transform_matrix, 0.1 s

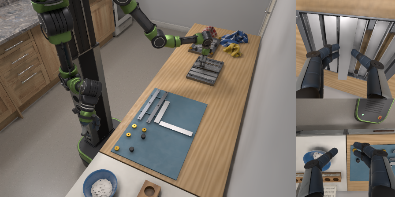R 343 -364 1036, 0 0 -100, -23 97 0, 39, tips 0 -28 145, 12 27 147, -12 27 147. L 485 641 910, 8 -21 -97, -13 97 -22, 27, tips 0 22 145, 12 -22 146, -12 -22 147. Base. Camera 956 -752 1904, -42 59 -69, 82 58 0
right matrix: -0.973 -0.231 0.004 0.343 -0.231 0.973 0.000 -0.364 -0.004 -0.001 -1.000 1.036; gripper: 0.039; thumb: 0.000 -0.028 0.145; index: 0.012 0.027 0.147; middle: -0.012 0.027 0.147
left matrix: -0.987 -0.133 0.085 0.485 -0.149 0.966 -0.213 0.641 -0.054 -0.223 -0.973 0.910; gripper: 0.027; thumb: 0.000 0.022 0.145; index: 0.012 -0.022 0.146; middle: -0.012 -0.022 0.147
base: 0.000 0.000 0.000

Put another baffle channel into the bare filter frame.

right thumb: 0.000 -0.029 0.145
left matrix: -0.986 -0.129 0.105 0.485 -0.149 0.966 -0.210 0.641 -0.074 -0.222 -0.972 0.902; gripper: 0.012; thumb: 0.000 0.007 0.141; index: 0.012 -0.010 0.142; middle: -0.012 -0.009 0.143
